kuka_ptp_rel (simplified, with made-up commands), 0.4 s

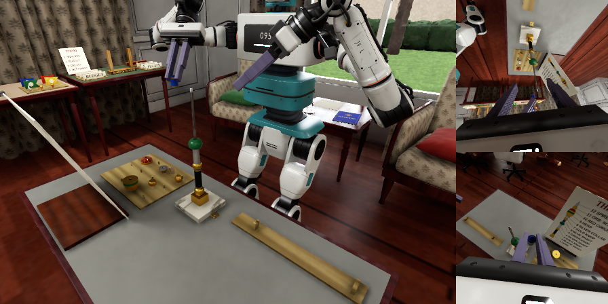R joints 88 37 -63 118 68 -90 -129, 509 -72 442, 58 28 -77, 43 -90 0, 21. L joints 52 44 -14 116 95 -98 -13, 443 150 451, 25 -68 -69, 94 34 0, 80. Torso joints 362. Camera 966 573 604, -64 -60 -48, -68 73 -1

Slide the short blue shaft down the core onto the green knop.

R: PTP_REL {A1 3.68, A2 -12.00, A3 -2.11, A4 -7.18, A5 -1.53, A6 -1.39, A7 2.96}
R: GRIP(0.3)
L: PTP_REL {A1 0.13, A2 -0.08, A3 -0.12, A4 0.04, A5 -0.06, A6 -0.02, A7 0.13}
